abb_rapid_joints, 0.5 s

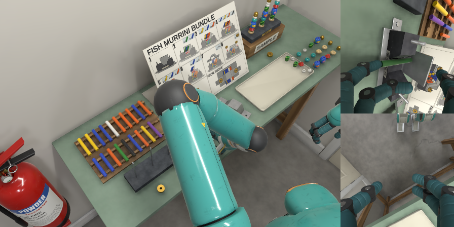R joints 87 64 -61 124 99 -95 -11, 362 -159 166, 0 0 -100, 0 100 0, 50, tips 0 -34 146, 12 33 147, -12 33 147. L joints 114 42 -120 121 -122 76 152, 462 174 57, 53 35 -77, 57 52 64, 67, tips 0 75 144, 12 -34 147, -12 15 123. Torso joints 481. Base. Camera -33 358 933, 57 -6 -82, -11 -99 0
T_ROB_R: MoveAbsJ [86.8,63.8,-60.6,123.6,98.5,-95.1,-10.7], vmax, fine, tool0;
T_ROB_R: g_MoveTo 49.7;
T_ROB_R: Set_thumb [0.0,-34.1,145.7];
T_ROB_R: Set_index [11.5,32.7,146.8];
T_ROB_R: Set_middle [-11.5,32.7,146.8];
T_ROB_L: MoveAbsJ [113.8,41.7,-119.7,121.0,-121.6,76.4,151.8], vmax, fine, tool0;
T_ROB_L: g_MoveTo 67.5;
T_ROB_L: Set_thumb [0.0,75.2,144.4];
T_ROB_L: Set_index [11.5,-34.0,146.6];
T_ROB_L: Set_middle [-11.5,15.2,122.8];
Set_torso [480.6];
Set_base [0.0,0.0,0.0];

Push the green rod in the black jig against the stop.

T_ROB_R: MoveAbsJ [86.8,63.8,-60.6,123.6,98.4,-95.1,-10.7], vmax, fine, tool0;
T_ROB_R: g_MoveTo 50.1;
T_ROB_R: Set_thumb [0.0,-33.9,145.7];
T_ROB_R: Set_index [11.5,33.1,146.9];
T_ROB_R: Set_middle [-11.5,33.1,146.9];
T_ROB_L: MoveAbsJ [112.6,42.2,-118.3,121.3,-122.0,77.8,151.3], vmax, fine, tool0;
T_ROB_L: g_MoveTo 63.0;
T_ROB_L: Set_thumb [0.0,70.2,145.4];
T_ROB_L: Set_index [11.5,-34.2,146.7];
T_ROB_L: Set_middle [-11.5,15.7,122.9];
Set_base [-0.1,0.0,0.0];
